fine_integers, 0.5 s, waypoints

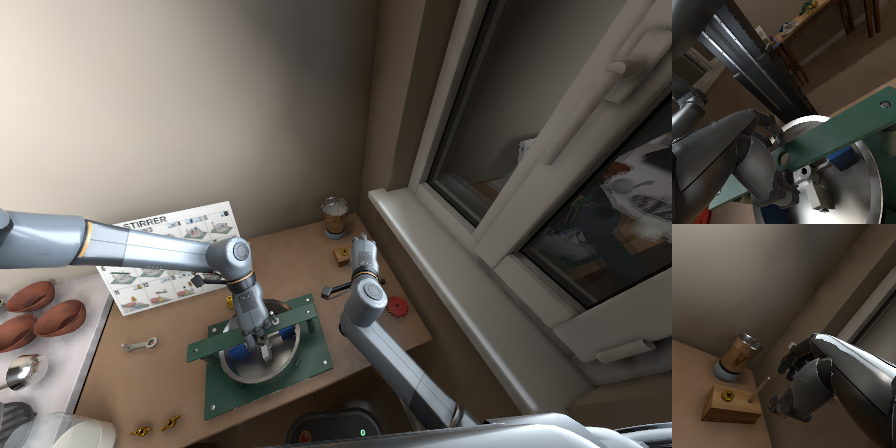R 530 -100 204, 56 -9 -82, 81 -15 57, 34, tips 17 21 124, 26 72 125, 6 72 125, -13 40 67. L 350 184 142, -3 -2 -100, 91 41 -3, 20, tips 17 -21 108, 26 -70 110, 6 -45 63, -14 -43 56. Base. Head -4 46. Camera 131 -6 752, 69 -5 -72, -7 -100 0
52974,-9988,20428,20192,16838,5415,3397,1676,2127,12384,2579,7177,12456,560,7171,12490,-1310,4028,6686,35038,18425,14167,-16994,-26286,505,2046,1732,-2086,10789,2610,-7040,10951,560,-4523,6350,-1359,-4321,5637,0,0,0,-722,8022

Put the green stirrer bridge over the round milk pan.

52982,-9997,20416,20190,16838,5418,3367,1680,2108,12385,2613,7177,12455,560,7174,12486,-1319,4023,6659,34838,18440,12767,-16933,-26274,438,602,2075,-3766,10112,2519,-5503,10197,560,-4479,6375,-1334,-4188,5667,-1,0,-5,-871,7920
